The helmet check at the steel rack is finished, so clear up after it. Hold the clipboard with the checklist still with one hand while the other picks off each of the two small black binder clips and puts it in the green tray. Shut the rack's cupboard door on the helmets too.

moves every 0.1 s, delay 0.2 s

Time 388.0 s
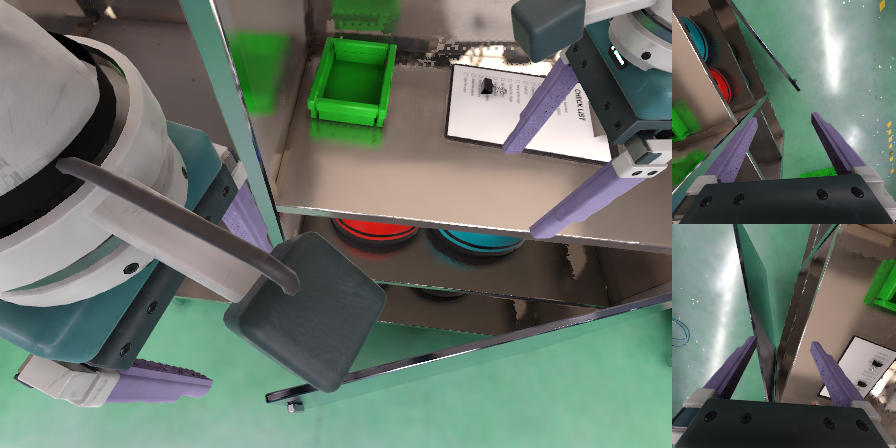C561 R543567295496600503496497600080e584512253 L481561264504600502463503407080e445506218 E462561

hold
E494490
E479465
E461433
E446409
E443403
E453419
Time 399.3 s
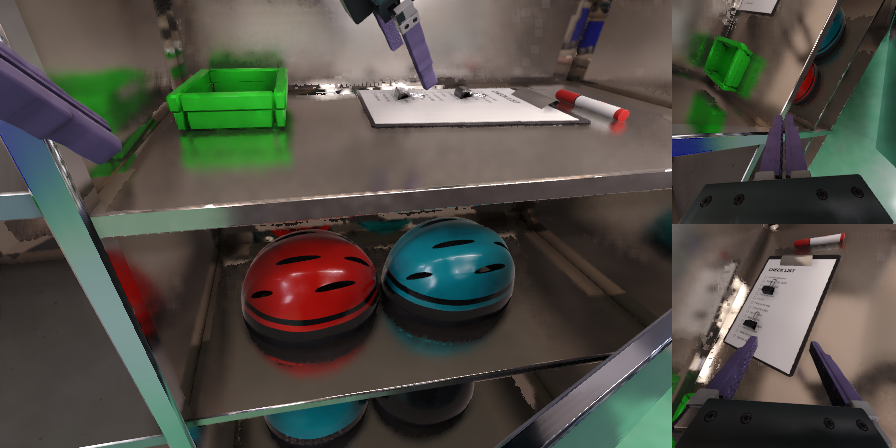C533 R528521376548570553545532417077e547482315 L469520302511572569565547440003e447498213 E446533

R504502505499494498500 L503501505501500498495e496491501
R515506515497481495500 L514505517502500494500
R530510529494464489500 L531509532503500488500
R541513535492453486500 L543511540505500483500
R538513532494452487500 L543510536507499481500e532506518
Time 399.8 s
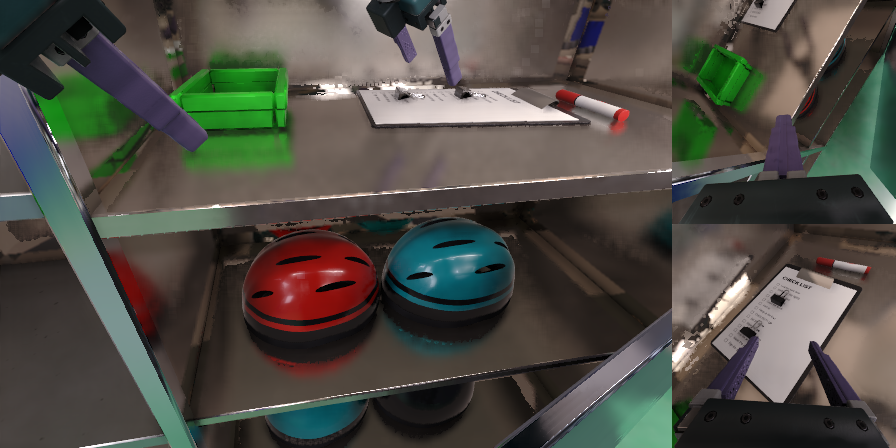C533 R534523383545568557562522425074e551482315 L475522309515570570569543441000e449495217 E446533

R527513523496462491500 L533512526507499485500
R517515515498474494500 L522514517505500490500
R508517508499486497500 L511516509e509502504
R504518503 L504516504501500497500e502499502
R501512500 L499512501
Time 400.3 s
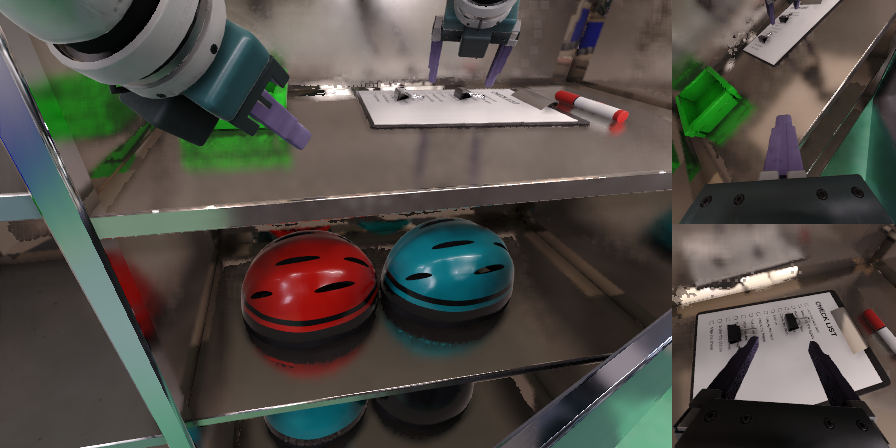C533 R549530396515568572598501479074e572476309 L492529324532558575578529445000e463498225 E446533

hold
hold
hold
L500500499
hold
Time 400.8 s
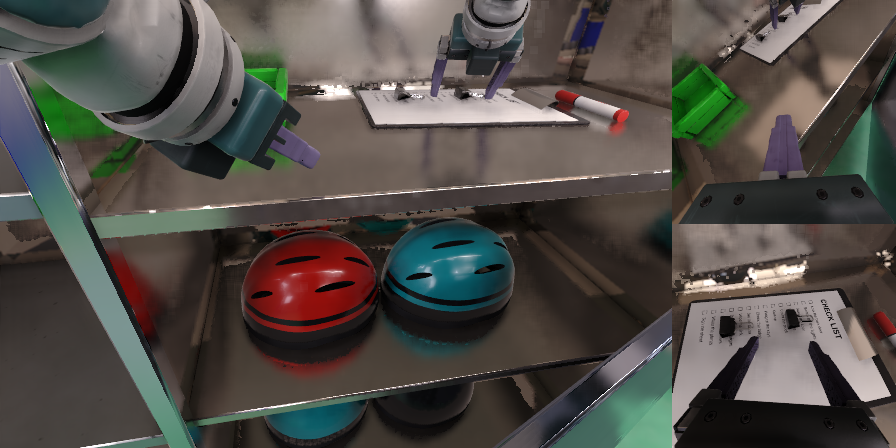C533 R550534396513568572598500482074e572477309 L492532325533557576579528445000e463498225 E446533

hold
hold
R499504501
R497510503
R496513503
R497510502
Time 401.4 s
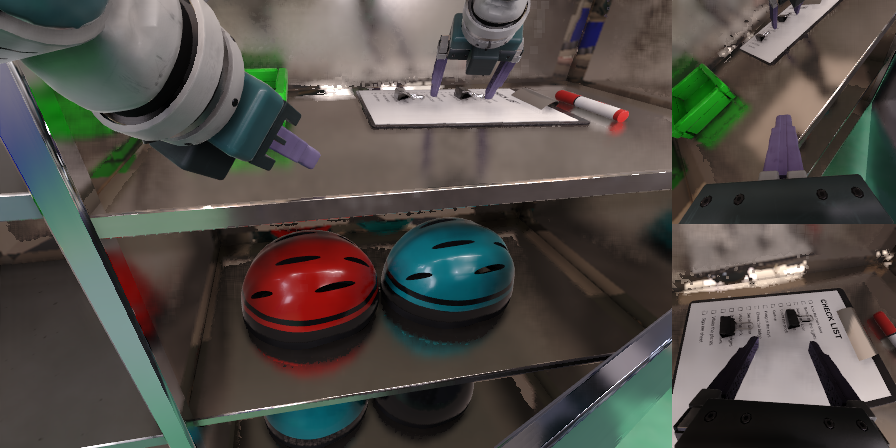C533 R550535397513568572598501482074e571477310 L492532325533557575579528445000e463498225 E446533

hold
R500503499500500500500
hold
R499504498
R498504495
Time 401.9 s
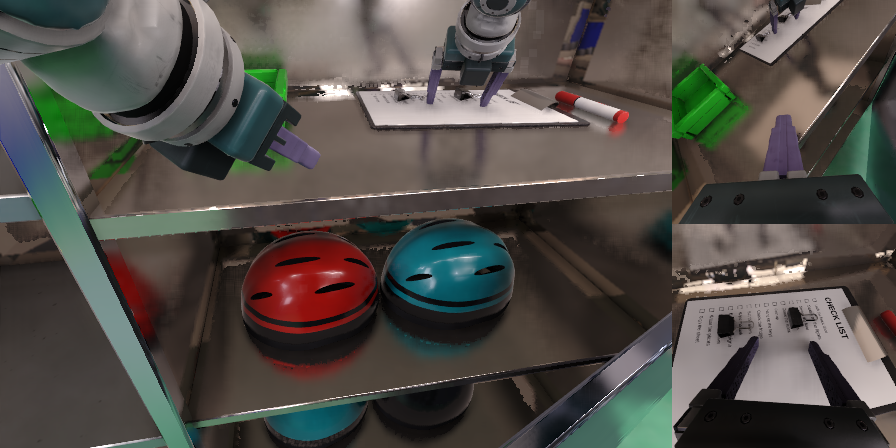C533 R549537398514568572598500481074e570479310 L492532325533557576579528445000e463498225 E446533

R494504487
R492504481
R491504480
R493504484
hold
